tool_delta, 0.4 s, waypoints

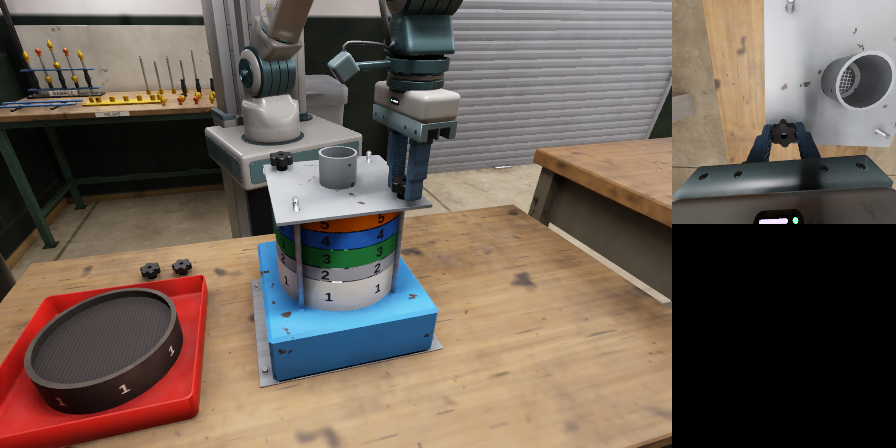R 91 189 434, 1 100 0, -37 1 93, 33. Base. Camera 461, 0 50 87, 100 -1 0

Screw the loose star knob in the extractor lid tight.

R500500498500502609467 B500500500
